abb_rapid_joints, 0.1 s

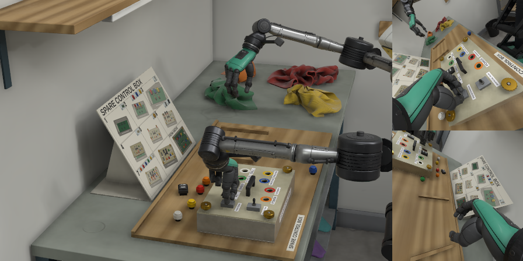R joints 108 39 -77 62 106 -76 -35, 659 -201 187, 0 0 -100, 54 84 0, 37, tips 15 21 124, 23 72 125, 6 73 125, -10 40 66, -21 39 60. L joints 119 61 -110 67 137 -84 -86, 549 358 99, 0 -1 -100, -4 100 -1, 5, tips 15 -35 124, 24 -55 124, 6 -55 124, -10 -40 66, -21 -39 60. Torso joints 170. Base. Camera 162 1782 898, 29 -88 -38, -95 -31 -2
T_ROB_R: MoveAbsJ [108.0,39.4,-76.7,61.6,106.2,-76.2,-34.6], vmax, fine, tool0;
T_ROB_R: g_MoveTo 36.7;
T_ROB_R: Set_thumb [14.9,21.0,124.0];
T_ROB_R: Set_index [23.5,72.5,125.5];
T_ROB_R: Set_middle [6.3,72.8,125.1];
T_ROB_R: Set_ring [-9.8,40.1,65.9];
T_ROB_R: Set_little [-21.4,38.9,59.6];
T_ROB_L: MoveAbsJ [119.1,61.3,-110.0,67.2,137.0,-84.4,-85.8], vmax, fine, tool0;
T_ROB_L: g_MoveTo 5.3;
T_ROB_L: Set_thumb [15.0,-34.8,124.5];
T_ROB_L: Set_index [23.5,-54.6,124.0];
T_ROB_L: Set_middle [5.9,-55.5,124.1];
T_ROB_L: Set_ring [-9.6,-40.2,66.2];
T_ROB_L: Set_little [-21.4,-39.0,59.7];
Set_torso [170.2];
Set_base [0.0,0.0,0.0];

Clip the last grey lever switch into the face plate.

T_ROB_R: MoveAbsJ [108.2,38.2,-76.8,59.9,106.2,-76.4,-35.0], vmax, fine, tool0;
T_ROB_R: g_MoveTo 36.8;
T_ROB_R: Set_thumb [15.0,20.9,124.0];
T_ROB_R: Set_index [23.4,72.5,125.5];
T_ROB_R: Set_middle [6.3,73.3,125.0];
T_ROB_R: Set_ring [-10.0,40.2,65.7];
T_ROB_R: Set_little [-20.9,39.0,59.1];
T_ROB_L: MoveAbsJ [116.7,60.6,-110.5,65.9,136.8,-83.3,-87.6], vmax, fine, tool0;
T_ROB_L: g_MoveTo 8.0;
T_ROB_L: Set_thumb [15.4,-35.9,124.3];
T_ROB_L: Set_index [24.2,-58.0,125.4];
T_ROB_L: Set_middle [6.9,-59.0,125.3];
T_ROB_L: Set_ring [-9.7,-40.2,65.6];
T_ROB_L: Set_little [-21.2,-38.9,60.0];
Set_torso [168.8];
Set_base [0.1,0.0,0.0];
